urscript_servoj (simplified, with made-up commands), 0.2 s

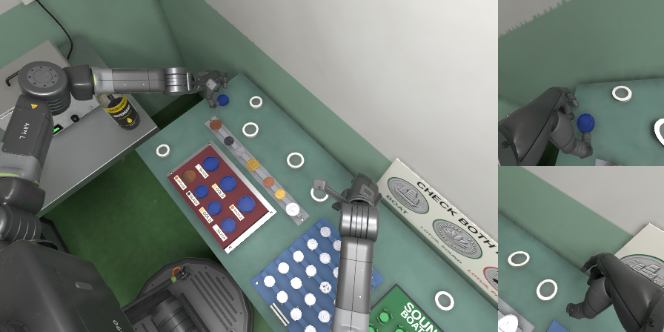R joints 72 29 -68 73 60 -56 37, 644 -113 82, -4 24 -97, 99 16 0, 48, tips 15 4 124, 15 90 124, 6 43 74, -10 40 66, -21 39 59. L joints 92 54 -116 77 60 -34 81, 617 394 23, 12 -22 -97, -87 -49 0, 36, tips 16 -12 112, 15 -82 113, 6 -43 74, -10 -40 66, -21 -39 60. Torso joints 279. Base. Camera 337 -203 911, 19 35 -92, 76 -64 -9
right: servoj([1.2488, 0.5096, -1.1890, 1.2667, 1.0446, -0.9779, 0.6428])
right: rq_move(129)
right: set_thumb([0.015, 0.004, 0.124])
right: set_index([0.015, 0.090, 0.124])
right: set_middle([0.006, 0.043, 0.074])
right: set_ring([-0.010, 0.040, 0.066])
right: set_little([-0.021, 0.039, 0.059])
left: servoj([1.6095, 0.9428, -2.0308, 1.3379, 1.0403, -0.6001, 1.4093])
left: rq_move(160)
left: set_thumb([0.016, -0.012, 0.112])
left: set_index([0.015, -0.082, 0.113])
left: set_middle([0.006, -0.043, 0.074])
left: set_ring([-0.010, -0.040, 0.066])
left: set_little([-0.021, -0.039, 0.060])
set_torso([0.279])
set_base([0.000, 0.000, 0.0000])

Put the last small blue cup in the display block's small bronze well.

right: servoj([1.2488, 0.5086, -1.1891, 1.2652, 1.0451, -0.9776, 0.6419])
right: set_thumb([0.015, 0.004, 0.123])
left: servoj([1.5669, 0.9244, -2.0257, 1.3073, 1.0126, -0.5717, 1.4344])
left: rq_move(177)
left: set_thumb([0.016, -0.017, 0.107])
left: set_index([0.016, -0.077, 0.108])
